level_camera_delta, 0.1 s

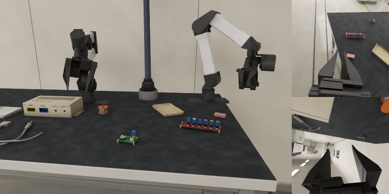R -270 203 844, 13 58 -80, 91 25 32, 66. L 382 188 852, -42 56 -72, -85 2 52, 16. Camera 325, 0 27 96, 100 1 0

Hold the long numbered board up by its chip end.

R538502496507487502501 L491495499494515490500
